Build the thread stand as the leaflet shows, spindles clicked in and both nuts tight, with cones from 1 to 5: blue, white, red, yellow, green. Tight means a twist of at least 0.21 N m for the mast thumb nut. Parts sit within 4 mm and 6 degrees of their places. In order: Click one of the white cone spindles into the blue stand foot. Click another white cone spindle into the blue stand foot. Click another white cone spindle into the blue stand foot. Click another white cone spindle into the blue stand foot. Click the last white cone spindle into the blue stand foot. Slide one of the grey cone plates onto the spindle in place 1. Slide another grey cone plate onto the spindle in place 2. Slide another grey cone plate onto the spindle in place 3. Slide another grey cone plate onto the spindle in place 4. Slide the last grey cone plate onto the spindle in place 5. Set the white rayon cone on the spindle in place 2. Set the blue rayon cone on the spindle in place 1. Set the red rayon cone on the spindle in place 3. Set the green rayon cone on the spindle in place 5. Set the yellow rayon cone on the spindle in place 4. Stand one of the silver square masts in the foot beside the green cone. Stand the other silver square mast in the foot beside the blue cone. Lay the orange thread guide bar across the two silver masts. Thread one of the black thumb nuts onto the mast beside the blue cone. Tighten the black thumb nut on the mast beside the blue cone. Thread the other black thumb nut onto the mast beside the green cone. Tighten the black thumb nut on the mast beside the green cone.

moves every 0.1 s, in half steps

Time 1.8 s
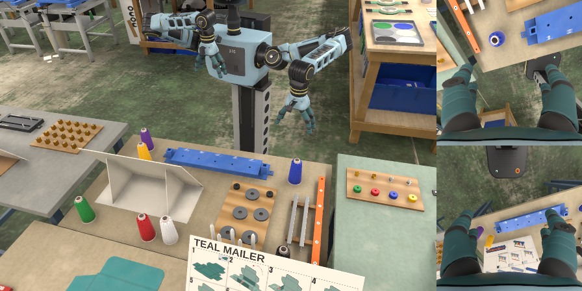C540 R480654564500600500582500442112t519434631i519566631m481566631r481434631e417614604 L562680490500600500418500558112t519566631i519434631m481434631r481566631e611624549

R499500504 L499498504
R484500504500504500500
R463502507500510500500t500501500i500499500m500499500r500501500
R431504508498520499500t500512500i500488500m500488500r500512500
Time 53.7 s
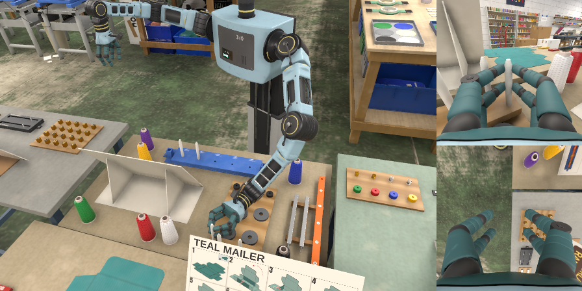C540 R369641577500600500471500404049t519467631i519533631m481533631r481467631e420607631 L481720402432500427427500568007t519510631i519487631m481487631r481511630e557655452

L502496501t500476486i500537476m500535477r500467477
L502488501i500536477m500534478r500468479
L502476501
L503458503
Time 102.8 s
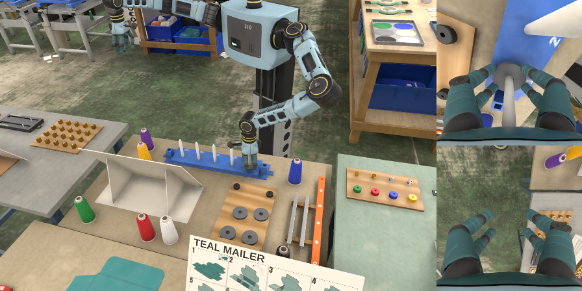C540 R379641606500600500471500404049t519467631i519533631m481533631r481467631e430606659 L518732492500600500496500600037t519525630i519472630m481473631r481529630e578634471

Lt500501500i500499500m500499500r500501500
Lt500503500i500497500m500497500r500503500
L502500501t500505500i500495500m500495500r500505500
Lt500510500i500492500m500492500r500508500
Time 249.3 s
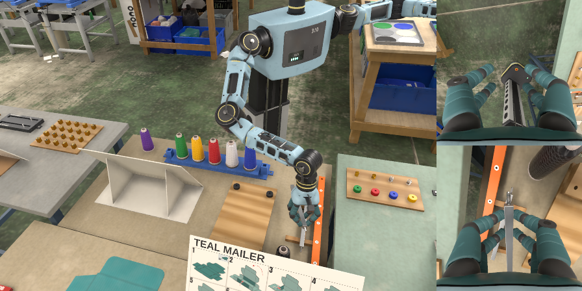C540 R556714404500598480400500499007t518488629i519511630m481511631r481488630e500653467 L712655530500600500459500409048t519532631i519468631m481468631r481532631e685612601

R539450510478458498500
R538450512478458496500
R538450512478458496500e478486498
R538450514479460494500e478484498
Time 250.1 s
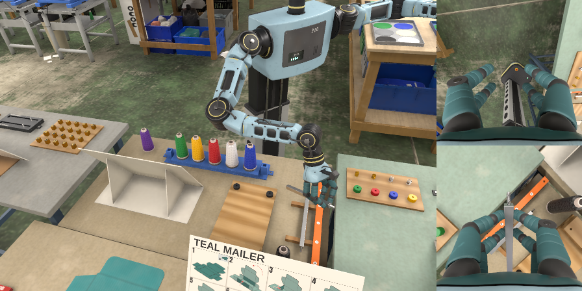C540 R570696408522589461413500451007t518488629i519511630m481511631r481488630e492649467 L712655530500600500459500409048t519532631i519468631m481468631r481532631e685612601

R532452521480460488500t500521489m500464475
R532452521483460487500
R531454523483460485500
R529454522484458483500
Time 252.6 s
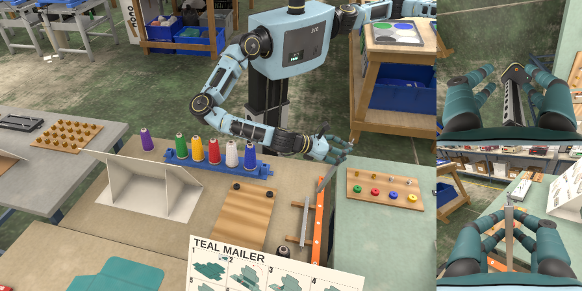C540 R590670435593535510511499401007t518488629i519511630m481511631r481488630e477649477 L712655530500600500459500409048t519532631i519468631m481468631r481532631e685612601

B494493490
B487486478
B480479466
B474472455
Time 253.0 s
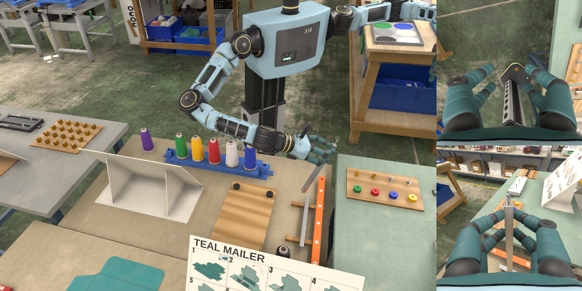C540 R573670436593536503503499400007t518488629i519511630m481511631r481488630e466648484 L701655521500600500452500412048t519532631i519468631m481468631r481532631e680612596

B468465445
B462460436
Rt500520490m500464474 B458456429
B454453424
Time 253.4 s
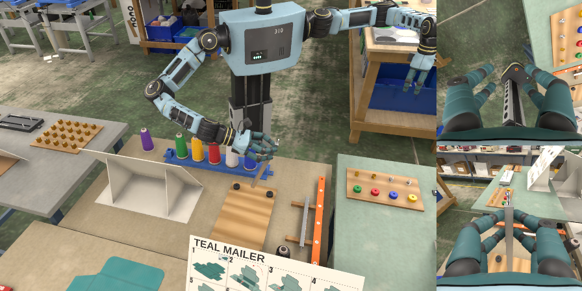C540 R525670443592535485484499401007t518488630i519511630m481511631r481488630e432648508 L668655503500600500437500423048t519532631i519468631m481468631r481532631e663612581

B452451421
B451451419
B451451418
B452452420
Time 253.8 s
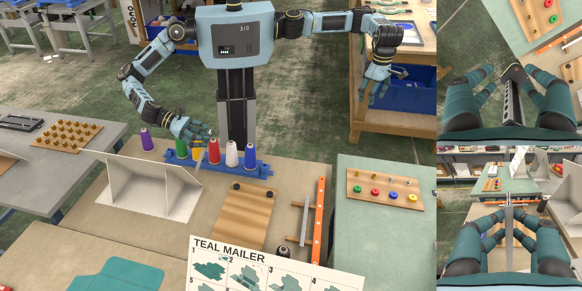C540 R471670465586535464462499408007t518488630i519511630m481511631r481488630e396648549 L623655489500600500420500440048t519532631i519468631m481468631r481532631e637612566

B454453424
B458457430
B463461437
B468466445
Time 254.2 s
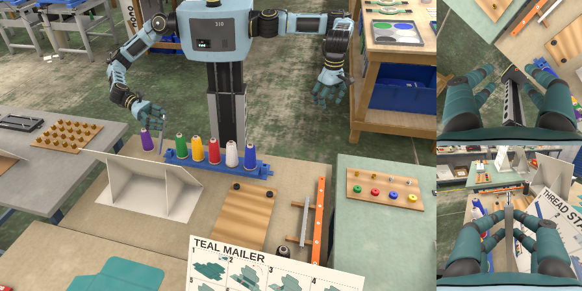C540 R430670492578535448444499417007t518488630i519511630m481511631r481488630e373649591 L584654487501600500410501456048t519532631i519468631m481468631r481532631e612612558

B474472455
B481479467
B488486479
B494494490
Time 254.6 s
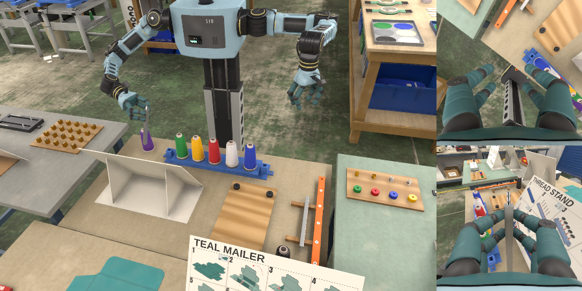C540 R414670507573535441437499422007t518488630i519511630m481511631r481488630e364649614 L567654488501600500407501464048t519532631i519468631m481468631r481532631e599612556

hold
hold
hold
hold
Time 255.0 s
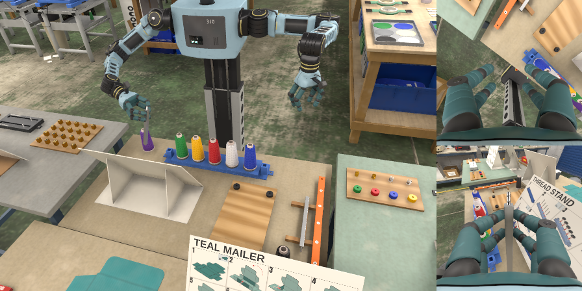C540 R415670506573536441437499422007t518488630i519511630m481511631r481488630e364649615 L568655487500600500407500464048t519532631i519468631m481468631r481532631e599612556

hold
R497498505
hold
hold
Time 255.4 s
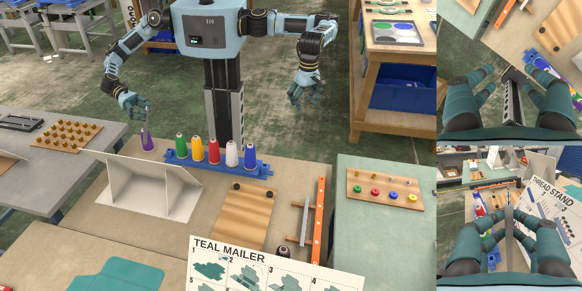C540 R414670507573535441437499422007t518488630i519511630m481511631r481488630e364649615 L567655488500600500407500464048t519532631i519468631m481468631r481532631e599612557

hold
hold
hold
R506500510497494495500
R514502516494486490500
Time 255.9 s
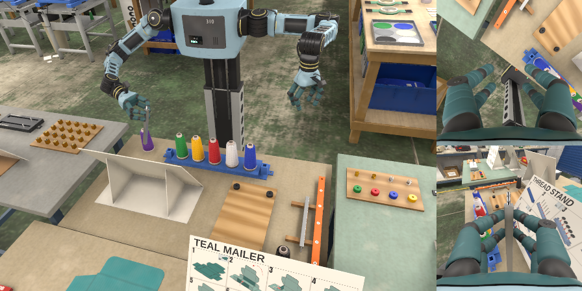C540 R415670507573535441438499422007t518488630i519511630m481511631r481488630e364649615 L568655488500600500407500464048t519532631i519468631m481468631r481532631e599612557

R524506525490478483500
R528510533487472478500
R531514539484468473500
R531518546485466471500
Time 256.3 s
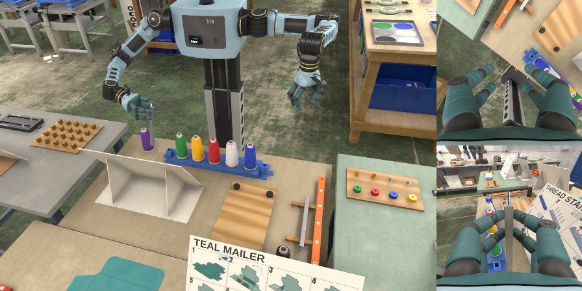C540 R419671512585522451450500413007t518488630i519511630m481511631r481488630e368655615 L568655487500600500407500464048t519532631i519468631m481468631r481532631e599612557

R531524548485468471500
R527528545486472474500t500520491i501465476m501464473r501535476
R523534537491478479500
R517536529494484484500
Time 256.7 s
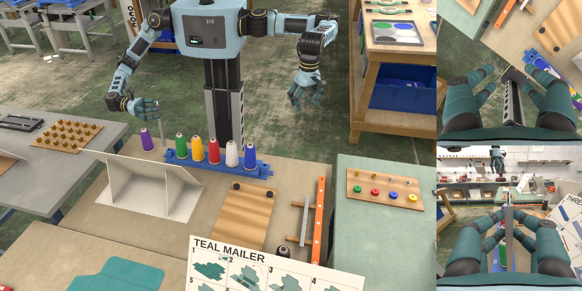C540 R424676519594504466466500406007t518487630i519511630m481511630r481488630e375662614 L568655487500600500407500464048t519532631i519468631m481468631r481532631e599612557

R510534517
R504528509
R501518504500498500500
hold
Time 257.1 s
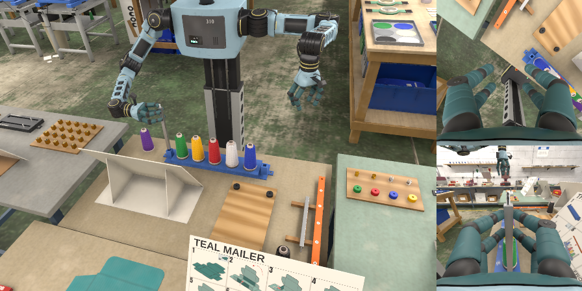C540 R426681521595500469469500405007t518487630i519511630m481511630r481488630e378664613 L568655487500600500407500464048t519532631i519468631m481468631r481532631e599612557

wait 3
R498498501
hold
R498498501502500499500
R498502501
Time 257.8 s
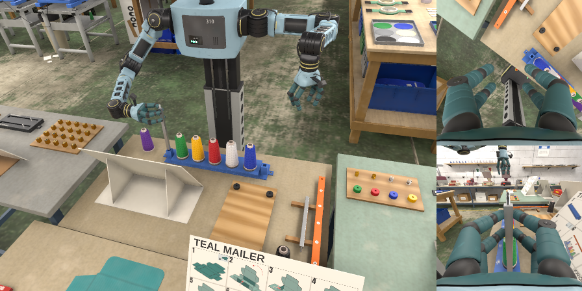C540 R425681521595500470470500405007t518487630i519511630m481511630r481488630e378664613 L568655487500600500407500464048t519532631i519468631m481468631r481532631e599612557

R499506502
R499510502
R499512502
R499512502
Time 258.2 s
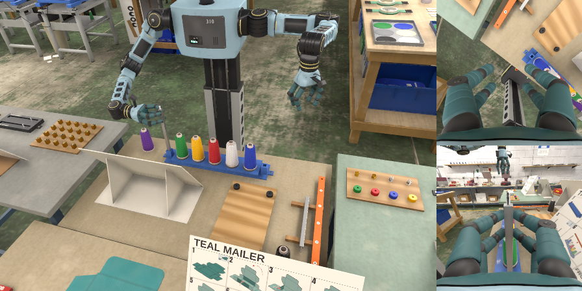C540 R425683521595500470470501405007t518487630i519511630m481511630r481488630e378665612 L568655487500600500407500464048t519532631i519468631m481468631r481532631e599612557

R499510504
R499510504
hold
hold
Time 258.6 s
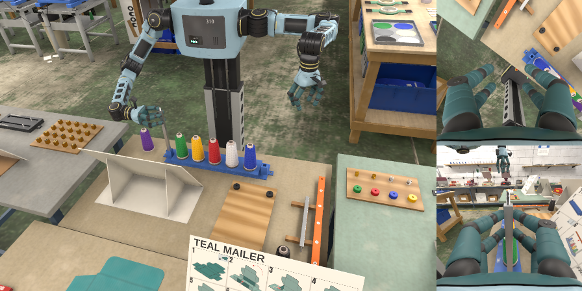C540 R425685521595500470470501405007t518487630i519511630m481511630r481488630e379665612 L568655487500600500407500464048t519532631i519468631m481468631r481532631e599612557

hold
hold
R499508502
R499516502
R499526502
